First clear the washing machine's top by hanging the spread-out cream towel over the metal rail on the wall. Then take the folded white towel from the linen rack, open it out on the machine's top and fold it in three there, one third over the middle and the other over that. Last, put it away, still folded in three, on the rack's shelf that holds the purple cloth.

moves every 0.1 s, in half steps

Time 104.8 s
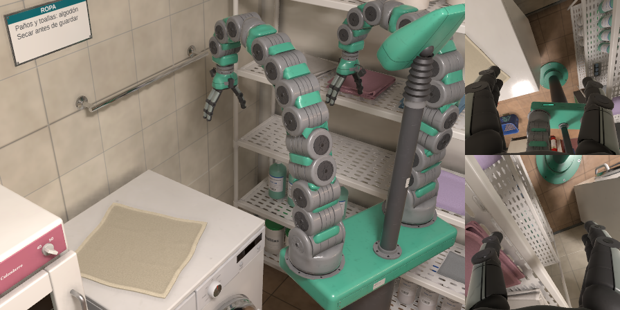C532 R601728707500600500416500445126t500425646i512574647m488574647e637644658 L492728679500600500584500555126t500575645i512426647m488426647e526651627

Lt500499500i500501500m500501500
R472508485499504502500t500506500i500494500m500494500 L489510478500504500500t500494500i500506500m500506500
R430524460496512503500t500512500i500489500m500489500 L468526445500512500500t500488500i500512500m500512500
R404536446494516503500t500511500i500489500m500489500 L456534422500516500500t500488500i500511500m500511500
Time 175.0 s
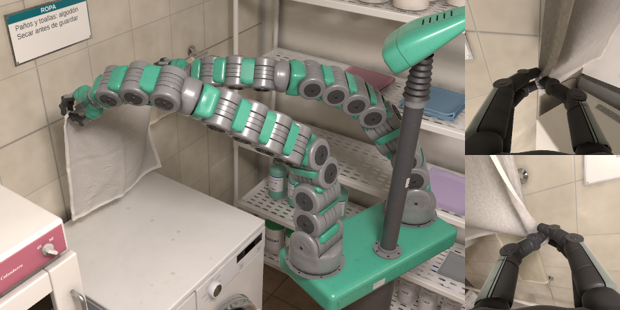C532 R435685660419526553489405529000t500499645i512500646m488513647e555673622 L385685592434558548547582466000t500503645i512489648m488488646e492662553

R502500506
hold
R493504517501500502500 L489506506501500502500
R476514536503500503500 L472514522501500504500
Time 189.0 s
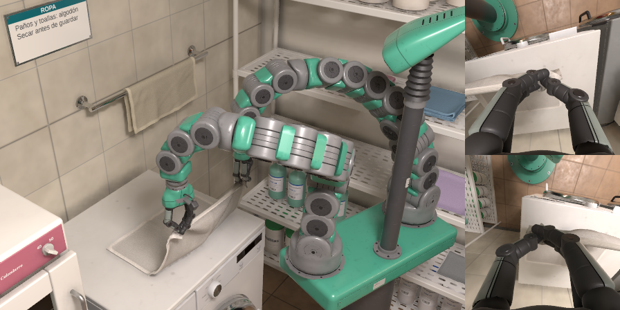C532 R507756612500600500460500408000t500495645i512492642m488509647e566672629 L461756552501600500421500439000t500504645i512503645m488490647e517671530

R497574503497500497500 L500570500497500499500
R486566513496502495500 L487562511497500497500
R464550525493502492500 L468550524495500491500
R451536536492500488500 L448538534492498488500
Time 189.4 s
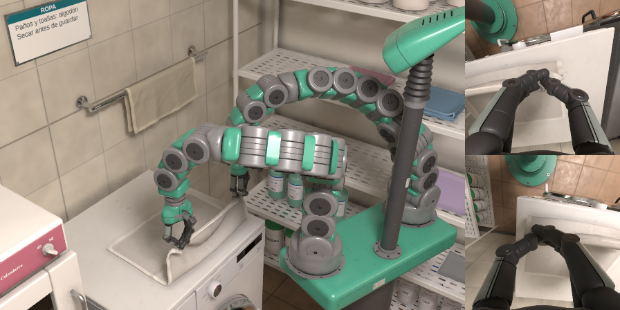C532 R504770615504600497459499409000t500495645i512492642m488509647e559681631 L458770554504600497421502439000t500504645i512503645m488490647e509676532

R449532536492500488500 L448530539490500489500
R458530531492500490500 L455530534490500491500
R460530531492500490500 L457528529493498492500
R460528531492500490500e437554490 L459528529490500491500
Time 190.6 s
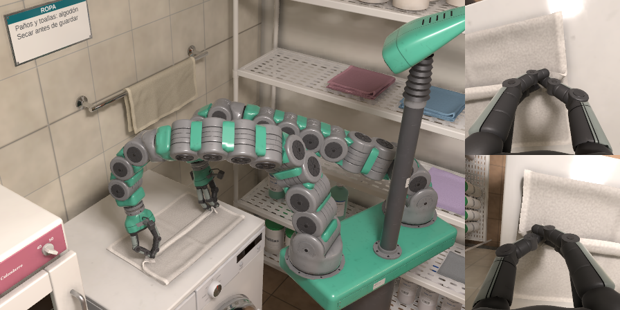C532 R480795632526595482458494409000t500495645i512492642m488509647e522718637 L434796571526595481423509436000t500504645i512503645m488490647e465694569

Re490518514 L494516506
R500502500
hold
hold
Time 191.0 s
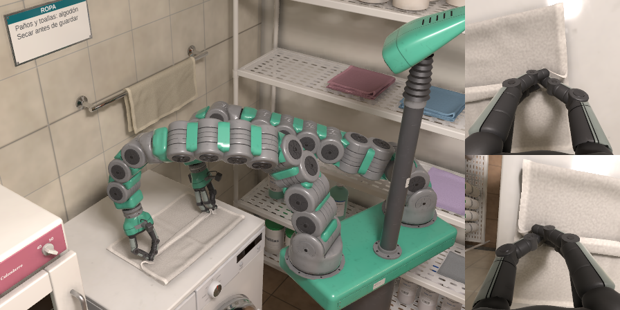C532 R479797633527594481458493410000t500495645i512492642m488509647e521720638 L433798572526594480423508437000t500504645i512503645m488490647e464695571

R508484491500502500500e508476504 L510482492500498500500
R521460480e520446504 L525460485
R530444475502502499500e528432497 L535446480500498500500
R533440472502504499500e532432489 L537444477500496500500
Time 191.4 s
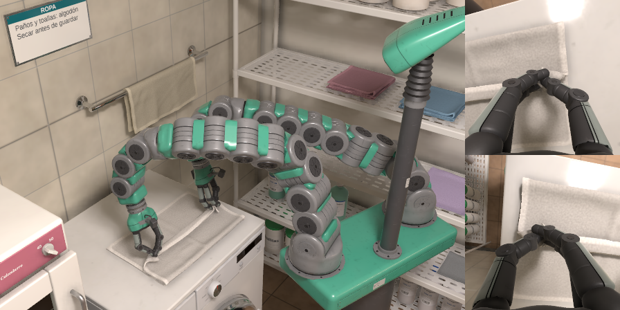C532 R482790629526595481457494410000t500495645i512492642m488509647e525710638 L438791570526594480424508436000t500504645i512503645m488490647e469690566

R540448467500502500500 L540446474501496502500
R544448468501500504500 L547448469501498504500
R549452464503500503500 L551454464503500503500
R551452464503500503500 L550454462503500503500
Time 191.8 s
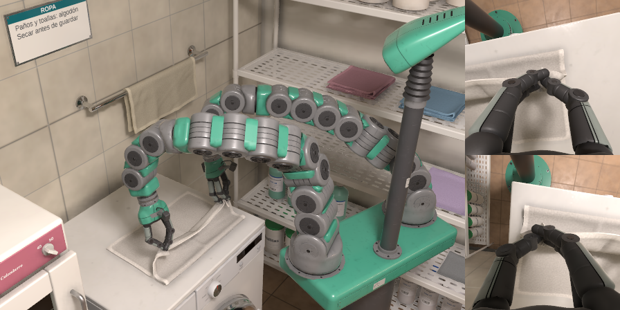C532 R492780622525595482456495410000t500495645i512492642m488509647e535695635 L447779563523596482425506435000t500504645i512503645m488490647e481681556

R550460462 L550464462
R552474461 L552474461
R556480460 L554480460
R554484460 L554482460
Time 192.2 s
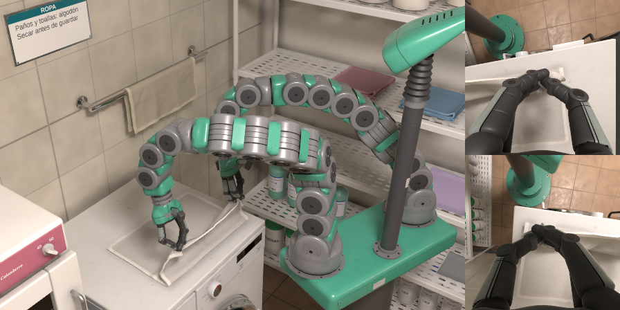C532 R503773613523596483456495410000t500495645i512492642m488509647e546684630 L459773555523596483425506435000t500504645i512503645m488490647e494676545

R537488473500500500500 L539490472
R515494489
hold
L498500501
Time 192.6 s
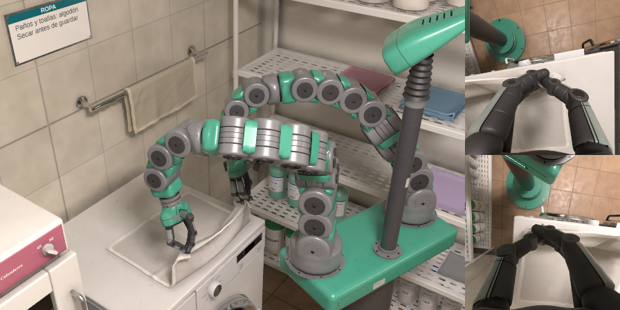C532 R508771610523596483456495410000t500495645i512492642m488509647e550680628 L464772551523596483425507435000t500504645i512503645m488490647e499675542

hold
hold
hold
hold
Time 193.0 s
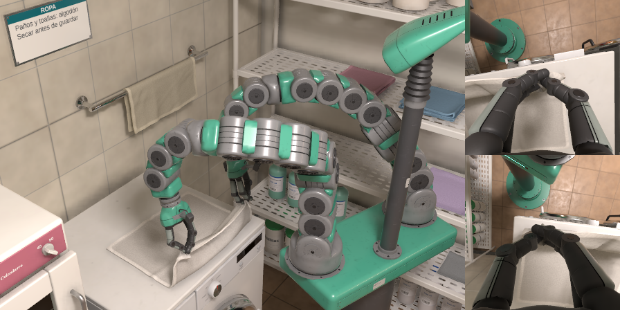C532 R508772610523596483456495410000t500495645i512492642m488509647e550680628 L464772551523596483425507435000t500504645i512503645m488490647e499675542

hold
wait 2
R479510520499500496500 L475510515499500498500
R458522538498502494500 L451522531497498497500
R447528543496504495500 L443528536494496496500
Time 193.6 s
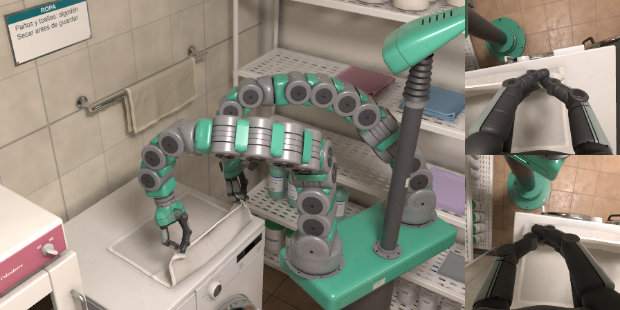C532 R504774614525595482456495411000t500495645i512492642m488509647e545685631 L459774554525595482425507434000t500504645i512503645m488490647e492677546

R448530541496502495500 L446530535494498496500
R452536538496500495500 L450534532496498495500
R456540532496500495500 L455540530496500495500
R463544527496502495500 L461544528494500496500
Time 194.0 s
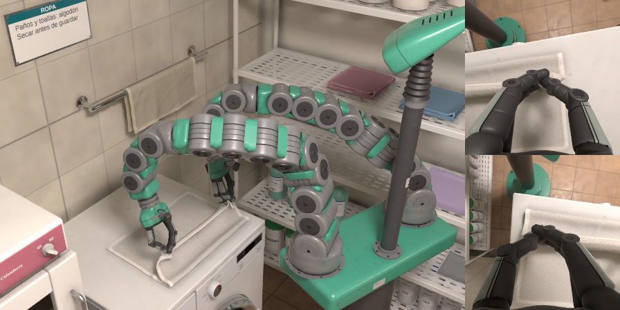C532 R493781622529593479455494411000t500495645i512492642m488509647e533698636 L448781561530593480427509433000t500504645i512503645m488490647e478683558

R466544524496502495500 L466546524494500496500
R474550522 L473548520497500497500
R479548518499500496500 L478550516497500499500
R482550515499500496500 L481548513497500499500
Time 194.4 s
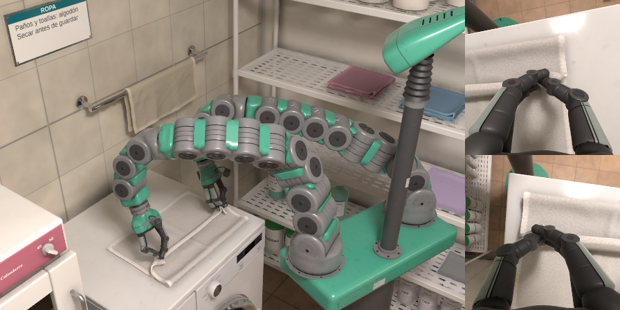C532 R487791626532592477454494412000t500495645i512492642m488509647e525711640 L441792566532592477427509432000t500504645i512503645m488490647e468691566

R481546513499500498500 L483544512497500499500
R488528508 L488528508
R497510503500500500500
hold
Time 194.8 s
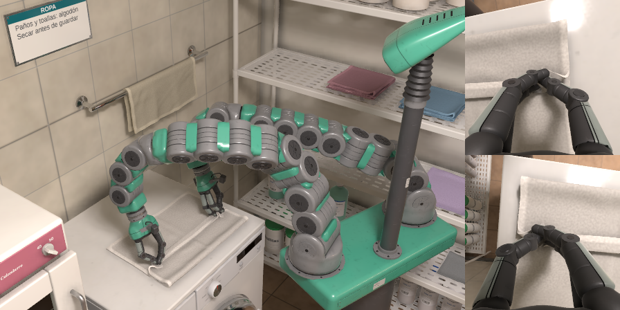C532 R485798628533591476454494412000t500495645i512492642m488509647e522717641 L439798568533591476427509432000t500504645i512503645m488490647e463695570

hold
Rt500518489i500495496m500482492 Lt500482489i500512493m500517492
Rt500503496i500510501m500495496 Lt500497496i500497499m500505497
Rt500487500i500526504m500510499 Lt500514500i500480501m500491499
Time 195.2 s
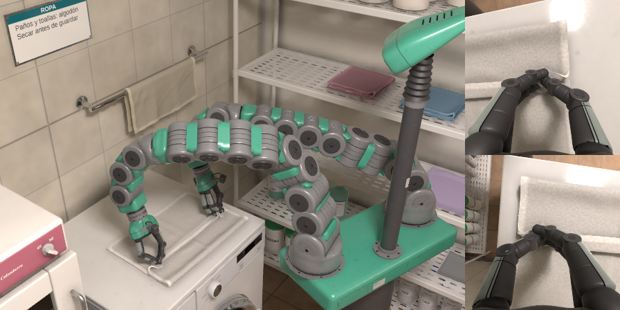C532 R485797628533591476454494412000t500495644i512494641m488510646e522717641 L439798568533591476427509432000t500505644i512500645m488490646e464695570

Rt500480501i500531504m500515500 Lt500519501i500475502m500486500
Rt500477503m500515501 Lt500522502i500479502m500485501
Rt500487502m500510501 Lt500512501i500488501m500490501
Rt500496500i500506501m500504500 Lt500504501
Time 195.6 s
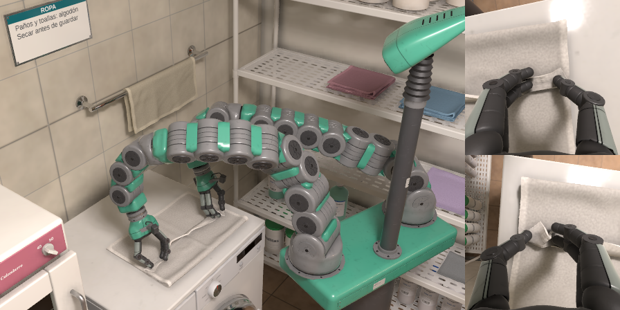C532 R485797628533591476454494412032t500474646i512523646m488524646e522717641 L439798568533591476427508432032t500526645i512477647m488476646e464695570

Rm500502500
Rt500501500
Rm500500501
Rm500499500
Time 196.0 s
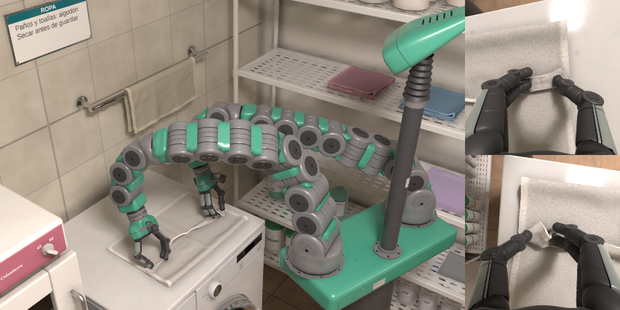C532 R485797628533591476454494412032t500475646i512524647m488525647e522717641 L439798568533591476427508432032t500525646i512476647m488475646e464695570

Rm500499500 Lt500500499m500501500
hold
hold
hold
R490500508508502510500 L492500507507498508500
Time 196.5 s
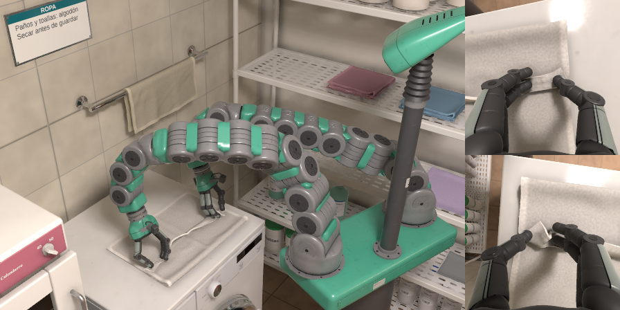C532 R485798628532592477454494412032t500475646i512524647m488524647e522717641 L439798568532592476427508432032t500525645i512476647m488476646e464695570

R479500513515502518500 L482502515513498519500
R478500516517502524500 L476500517517498524500
R478502516517502524500 L478500516517498524500
R476498517516500522500 L476502517516498522500
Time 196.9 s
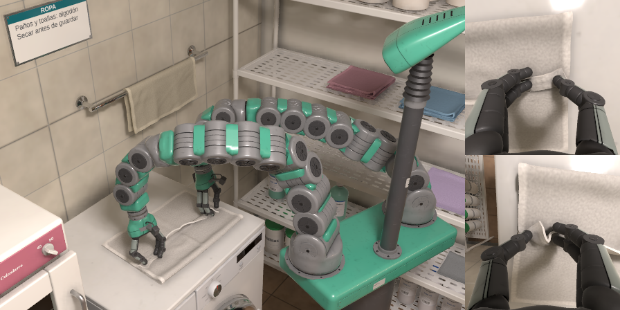C532 R479798632517598488453497412032t500475646i512524647m488524647e527709638 L434798572517598487427504432032t500525645i512476647m488476646e469693563

R475502519513500519500 L477500518515498518500
R473500520512500517500 L472500518512500517500
R473496520511500515500 L475498519511500515500
R476480517508500512500 L475482519511500513500m500501501
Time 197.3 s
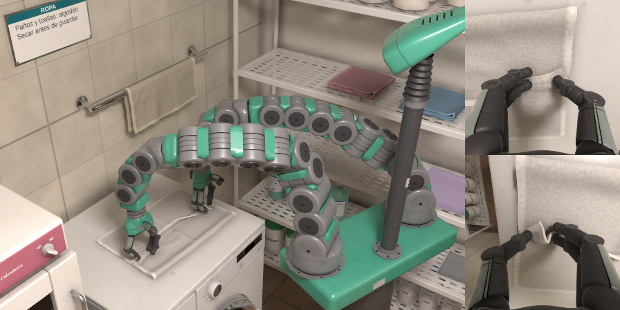C532 R473797636505600496454499411032t500475646i512524647m488524647e529706636 L428797576505600496427501432032t500525645i512476647m488476646e472692559

R476462517506500511500 L478462516508500510500
R478452516505500509500 L478452516504500507500
R480450515504500507500 L480452515504500505500
R486468509503500503500 L486468509m500500499
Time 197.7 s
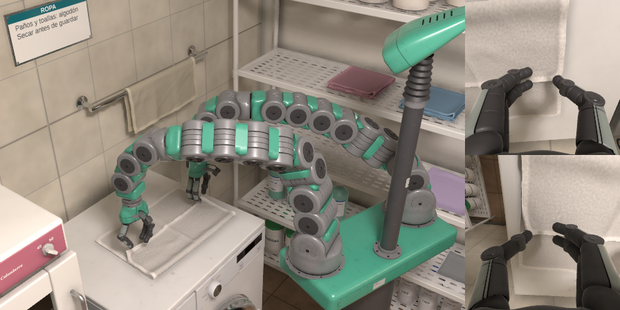C532 R469787640500600500454499411032t500475646i512524647m488524647e530702637 L423788579500600500427500432031t500525645i512476647m488476647e474688559

R495488504
hold
hold
hold
hold
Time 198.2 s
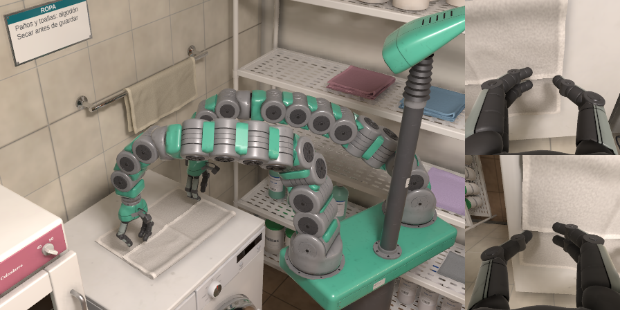C532 R468787640500600500454500411032t500475646i512524647m488524647e530702637 L423787580500600500427500432031t500525645i512476647m488476646e474687559

R467506532505516509500 L462506530503486501500
R432512567511530520500 L421512559503470503500
R421514584513536525500 L402514573503464503500
R420514580512536528500 L404512573505464502500
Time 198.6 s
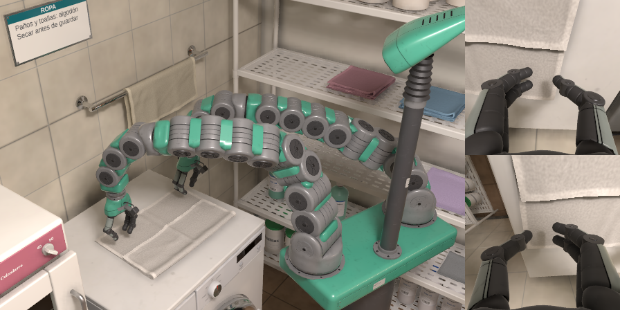C532 R455789654487599508436498423032t500475646i512524647m488524647e526708640 L407789592499600503442502418032t500525645i512476647m488476646e465692572

R425514576509534527500 L413514568505466502500
R433510569508530525500 L419514561504468505500
R448508552507522521500 L440508546504476505500
R475506525504512511500 L472504522
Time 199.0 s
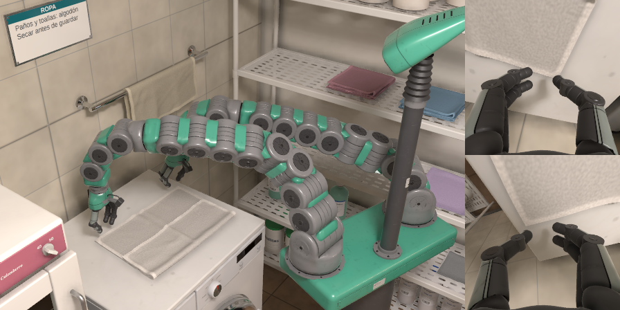C532 R442791667476596516423491437032t500475646i512524647m488524647e522717645 L392791603497600506460504409032t500525645i512476647m488476646e454701590

hold
R500498500 L499500503
hold
R500510500 L500510500
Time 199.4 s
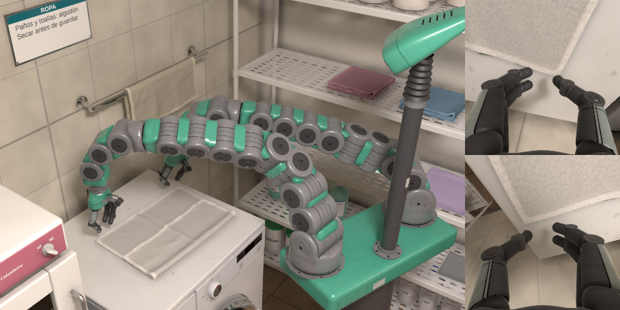C532 R442791667475595517423491437032t500475646i512524647m488524647e522717645 L392792603496600506460504409032t500525645i512476647m488476646e454702591

R502528499500502500500 L497528497
R502538499 L495538498499502498500
R502534499 L498534501
R501526502 L500526500
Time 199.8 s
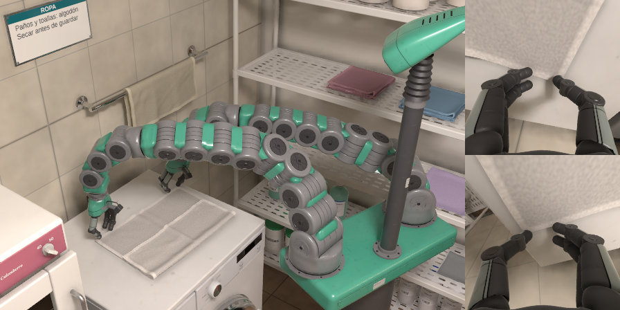C532 R443798667475595517422491438032t500475646i512524647m488524647e521719645 L391799603497600505459504409032t500525645i512476647m488476646e452706592

R500520500 L500522500
R500516500 L500516500
L500508500
Lt500500501
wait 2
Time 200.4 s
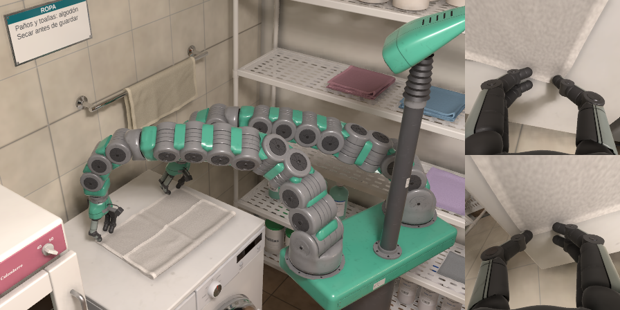C532 R443800667475595517422491438032t500475645i512524647m488524647e521720645 L391801603497600505459503409031t500525645i512476647m488476646e451707591

R497504499t500504500i500495500m500495500 L501506502t500496501i500506500m500504501
R497502497 L502504506t500496500m500504500
R496502495t500504500i500495500m500495500 L504504505t500495500m500505500
R496502495t500504500i500495500m500495500 L504506505t500495500i500506500m500505500
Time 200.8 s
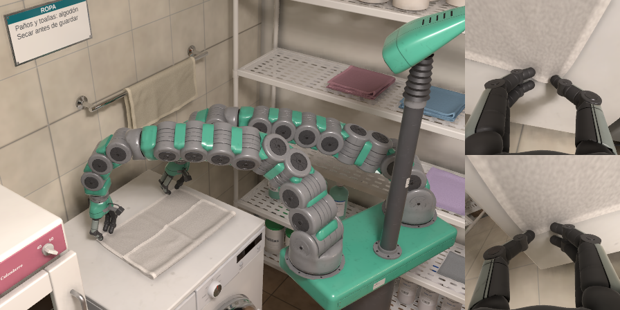C532 R442800666475595517422491438023t500480645i512519647m488519647e521721645 L392800603497600505459503409022t500521645i512481647m488481647e452707592

R496502495t500504500i500495500m500495500 L504504505t500495500i500506500m500505500
R496502495t500504500i500495500m500495500 L504504505t500496500m500505500
Rt500504500i500495500m500495500 L501504504t500496500i500506500m500505500
R499502496t500504500i500495500m500495500 L501504504t500496500i500505500m500505500
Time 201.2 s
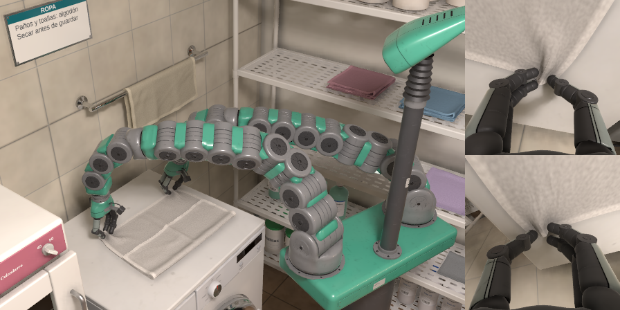C532 R441800665475595517422491438013t500484645i512515647m488513647e520721644 L392801604497600505459504409011t500515645i512487647m488486647e452707592

R496504495t500504500i500495500m500495500 L501504504t500496501i500505500m500505500
R496504495t500504501i500494500m500495500 L501504504t500496501i500506500m500505500
Rt500504500i500494500m500495500 L501504502t500496501i500505500m500505500
Rt500505500i500494500m500495500 Lt500495500i500506500m500506500
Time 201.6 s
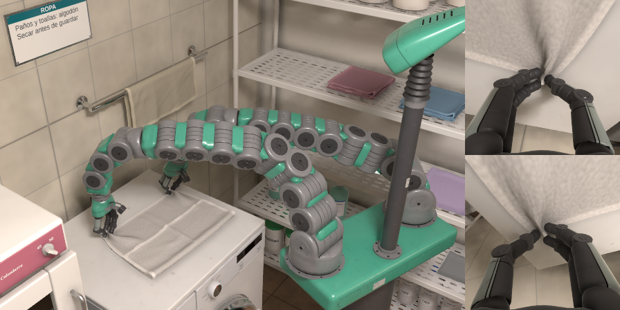C532 R441800665475595517422491438003t500489646i512510647m488508647e520722644 L393800605497600505459504409003t500511646i512491647m488492647e452706592

Rt500506500i500493499m500495500 Lt500494500i500506500m500506500
Ri500496499m500495500 Lt500499499i500502499m500506499
Rt500506500i500498499m500494500 Lt500497499i500504499m500503499
Rt500505499 Lt500488495i500511496m500510496
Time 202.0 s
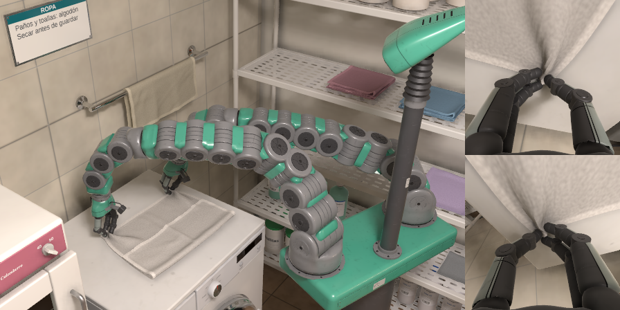C532 R441800665475595517422490438000t500492647i512510648m488504648e520722644 L393800605497600505459504409001t500510646i512491648m488494648e452706592

Rt500511495i500489496m500491496 Lt500479490i500518492m500516492
Rt500520489i500481492m500484491 Lt500474485i500522489m500521489
Rt500526484i500476489m500481489 Lm500520489
hold
R502502499m500485491 L499502498
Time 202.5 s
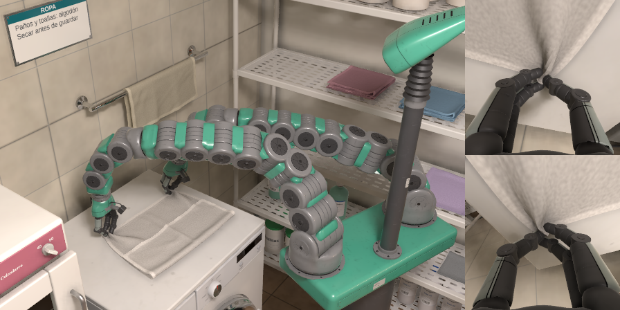C532 R441800665475595517422490438000t500495645i512509647m488498645e520722644 L393801605498600505459504409000t500507645i512493647m488496647e452706592

R508486497 L502484495
R513464494 L508462491
R520450485501500502500 L516448486501500504500
R527446480503500503500 L526448478504500505500
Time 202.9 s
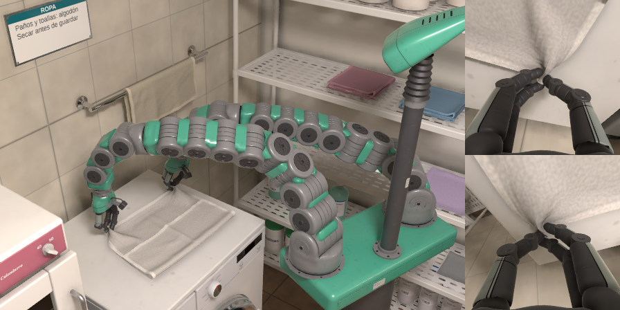C532 R443793663474595517422490438000t500495645i512509647m488498645e523715643 L395794603496600506459504409000t500507645i512493647m488496647e455701588

R536452475503500503500 L537452473504500507500
R541450471504500505500 L543452466507500508500
R546458467506500506500 L549456464508500510500
R549460464506500506500 L550460462508500512500
